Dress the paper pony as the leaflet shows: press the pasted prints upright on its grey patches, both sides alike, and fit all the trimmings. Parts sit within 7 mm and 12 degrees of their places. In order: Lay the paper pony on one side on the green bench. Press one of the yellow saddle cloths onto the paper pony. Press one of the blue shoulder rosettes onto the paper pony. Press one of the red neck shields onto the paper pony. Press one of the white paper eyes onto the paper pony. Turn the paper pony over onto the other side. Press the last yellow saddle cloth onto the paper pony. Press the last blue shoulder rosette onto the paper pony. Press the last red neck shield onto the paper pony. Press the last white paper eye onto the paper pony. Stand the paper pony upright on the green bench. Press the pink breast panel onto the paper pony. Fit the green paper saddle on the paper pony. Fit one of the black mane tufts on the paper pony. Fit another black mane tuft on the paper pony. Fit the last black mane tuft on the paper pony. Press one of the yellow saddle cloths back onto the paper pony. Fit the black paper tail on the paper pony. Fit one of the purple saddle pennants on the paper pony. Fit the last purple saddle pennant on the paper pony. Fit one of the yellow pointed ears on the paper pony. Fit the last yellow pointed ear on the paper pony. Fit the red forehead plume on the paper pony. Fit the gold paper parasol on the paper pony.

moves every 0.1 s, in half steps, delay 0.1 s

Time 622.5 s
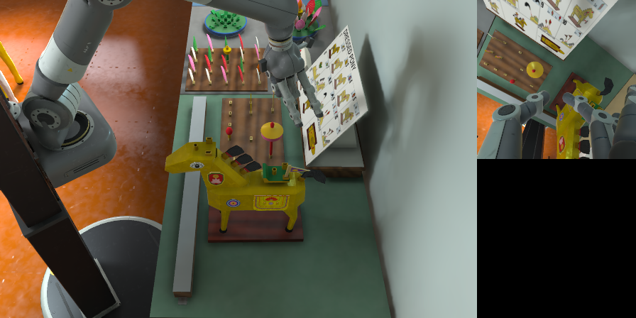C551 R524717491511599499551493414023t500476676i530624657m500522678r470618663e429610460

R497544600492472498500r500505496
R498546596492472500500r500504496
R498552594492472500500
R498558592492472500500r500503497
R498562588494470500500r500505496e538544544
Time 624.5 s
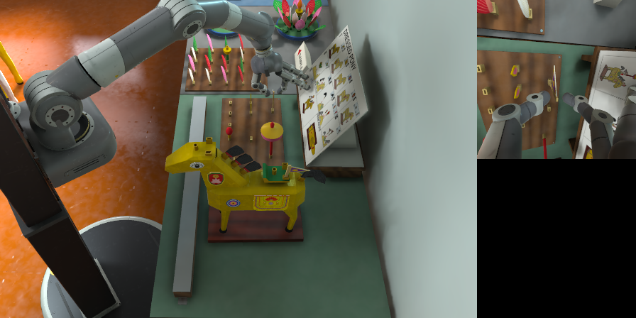C551 R524785568522597497597478499023t500476676i530624657m500522678r470625656e456663507

hold
hold
Rt500504500m500496500
Rt500505500m500495500
Rt500505500m500495500
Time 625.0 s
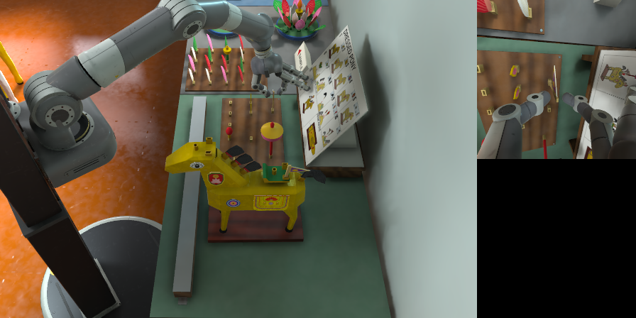C551 R524785568523597497597477499020t500477676i530624657m500520678r470625656e456663507

Rt500505500m500495500
Rt500505500m500495500
Rt500505500m500495500
Rt500505500m500495500
Rt500505500m500495500
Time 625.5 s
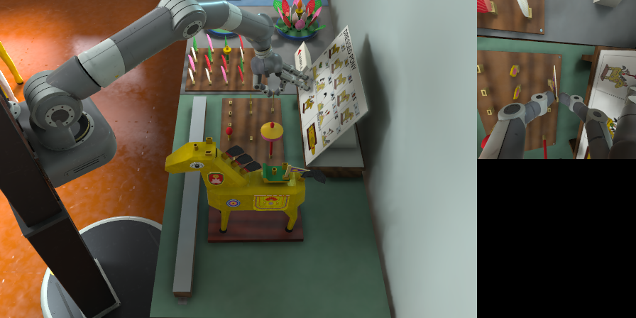C551 R524785568523597497597477499005t500484676i530624657m500513678r470625656e456663507

Rt500505500m500495500
Rt500503498m500494497r500499501
Rt500510495i500496503m500482491r500494505
Rt500517491i500493506m500472484r500493506
R500498500t500519490i500493506m500471483r500493506
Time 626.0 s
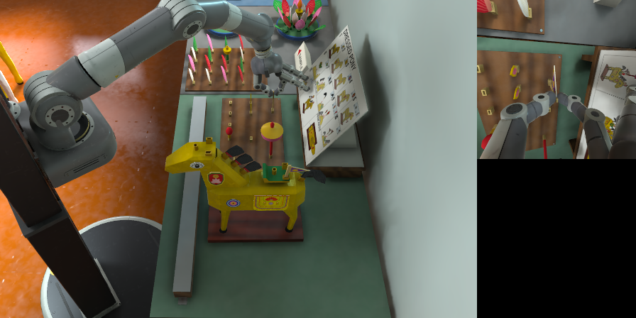C551 R524785568523597497597477499000t500487675i530622659m500509678r470622659e456663507

R500486500t500519491i500492506m500471484r500492506
R502470500i500492506r500492506
R502454498i500492506r500492506
R504442490500504500500i500492505r500492505
R518446459498516498500i500492505r500492505
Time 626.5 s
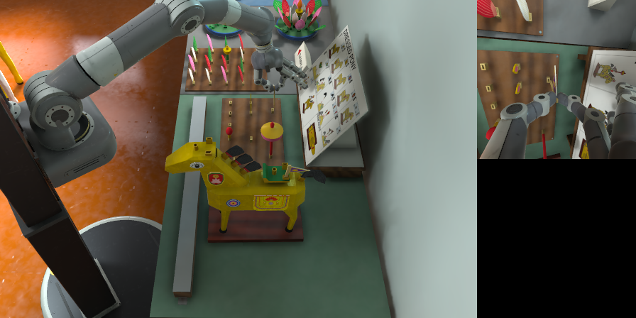C551 R524778568523597497597477498000t500488675i530611668m500509677r470611668e455659506

R531456425496530498500r500492505
R536460408496536498500i500494503r500492504
R532460405496536496500e502466466
R526454407494538496500i500495502r500496502
R522450409494538496500i500495502r500495502
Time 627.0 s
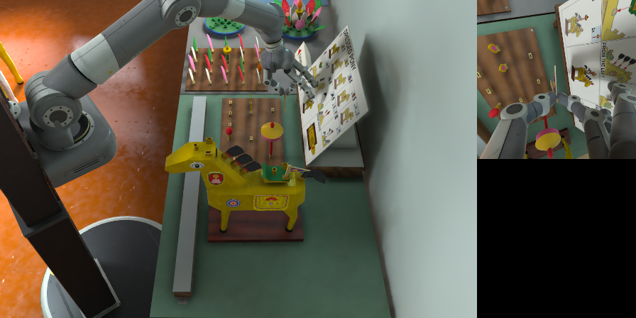C551 R532765546524596488592474471000t500488675i530601674m500509677r470599674e454648498

R518446411494536496500i500495502
R514444409494536496500
R508442410494538496500
R506440412494538496500
R502440412494536496500
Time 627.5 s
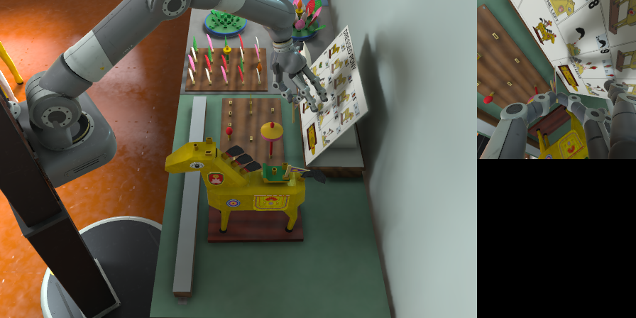C551 R536750521522595476575468442000t500488675i530595676m500509677r470595676e450637491

R498438410494536496500e481462469
R492438412494538496500
R490440411496538496500
R488442411496536496500
R484442409494536496500
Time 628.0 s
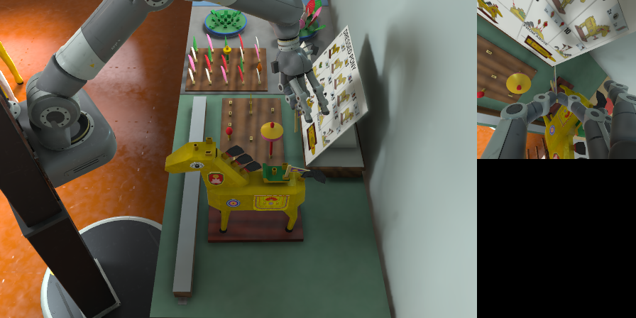C551 R535733496516593466549463421000t500488675i530595676m500509677r470595676e444626483

R480444409494538498500
R478446409496538498500
R474450409496536498500
R472454409496536498500
R474462419498532498500
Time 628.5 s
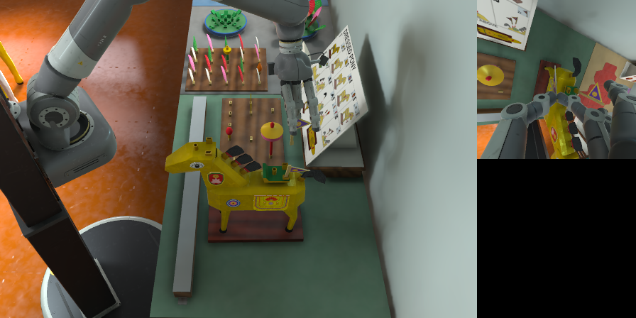C551 R528718471506591459517459410000t500488675i530595676m500509677r470595676e437617476

R477474431498528498500
R484496451498518500500
R491514470498510500500
R497516486
hold
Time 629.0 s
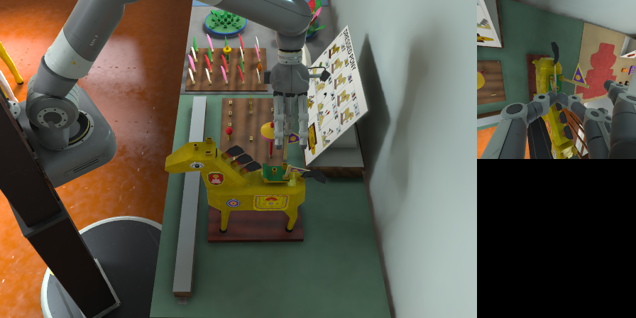C551 R524716456500591458499458409000t500488675i530595676m500509677r470595676e434614472

R500498500
hold
hold
R502502498
R504504498
R502508496502500502500e506504490
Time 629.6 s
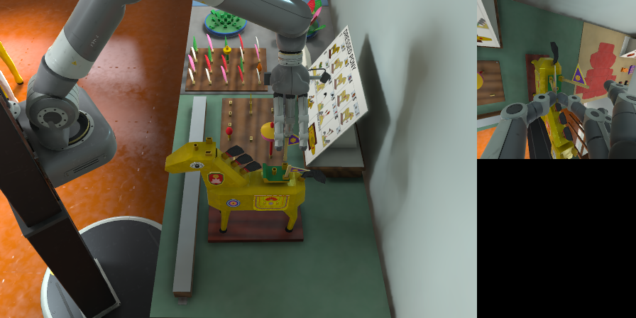C551 R524716456500591458499458409000t500488675i530595676m500509677r470595676e435614472

R500514496e506504490
R500516494500500500500e504504496
R500516496
R498518496
R498516496
